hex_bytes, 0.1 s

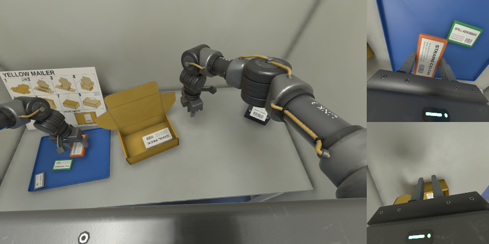R 35 672 467, 0 100 0, 40 0 -91, 20. L -481 759 342, 0 100 0, -100 0 -9, 56. Base. Camera 828, 0 85 52, 100 0 0

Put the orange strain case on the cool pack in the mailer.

800800800800800800D1E800800800800800800837800800800
